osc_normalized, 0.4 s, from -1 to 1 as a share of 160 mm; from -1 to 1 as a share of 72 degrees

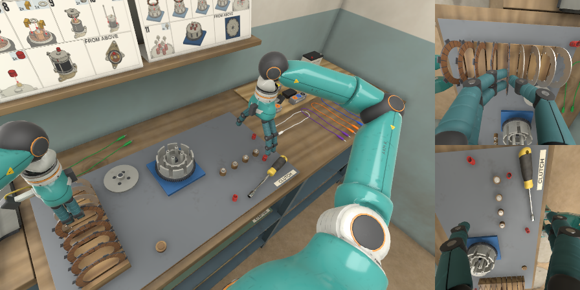R 452 -321 182, -1 0 -100, -100 1 1, 126, tips 0 -75 146, 12 74 146, -12 74 146. L 517 206 152, -1 0 -100, 100 1 -1, 0, tips 0 9 145, 12 -7 147, -12 -7 146. Base. Camera 130 133 692, 50 -47 -73, -60 -79 9

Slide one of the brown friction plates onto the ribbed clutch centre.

[0.000, 0.000, 0.000, 0.000, 0.000, 0.000, -0.99, 0.000, 0.000, 0.000, 0.000, 0.000, 0.000, 0.000, 0.000, 0.000, 0.000, 0.003, 0.100, 0.000, 0.000, 0.000, 1.00, 0.000, 0.000, 0.000, 0.000, 0.000, 0.000, 0.000, 0.000, 0.000, 0.000, 0.000, 0.000]
